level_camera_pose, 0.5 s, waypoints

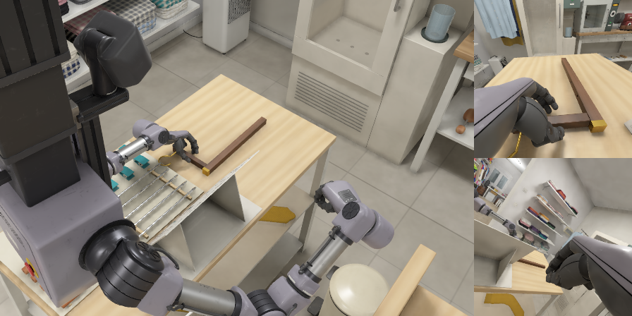R 283 1087 874, -19 86 47, -32 -50 80, 0, tips 15 44 124, 21 55 126, 5 51 125, -11 40 63, -27 38 56. L -93 1399 1326, 48 85 -23, -42 0 -91, 34, tips 15 -22 124, 23 -71 126, 5 -72 125, -11 -40 66, -27 -38 61. Base. Camera 2231, 4 73 69, 100 -5 0
R571772469481586547468450580000t500500500i500500500m500500500r500500500l500500500 L477850582548585477458500409034t500500500i500500500m500500500r500500500l500500500 B500500500

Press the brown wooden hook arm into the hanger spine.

Rt500503499i500498499m500498499 L464838594533593483452501412034m500499500
